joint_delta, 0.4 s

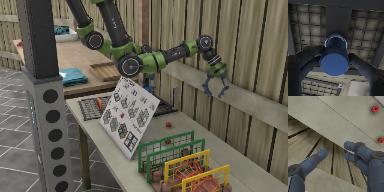R joints 14 10 96 -26 -75 -139, 552 -390 1045, 0 0 -100, -57 82 0, 29, tips 0 -24 145, 12 23 146, -12 23 146. L joints 0 16 61 39 -82 78, 542 156 882, 1 3 -100, -7 -100 -3, 43, tips 0 30 145, 12 -28 147, -12 -32 147. Torso joints 832. Base. Camera -407 -1355 1582, 48 79 -38, 86 -52 0

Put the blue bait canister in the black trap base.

R500500501500499500501t500500500i500500500m500500500 L500498498500501499516t500508500i500489500m500495500 B500500500
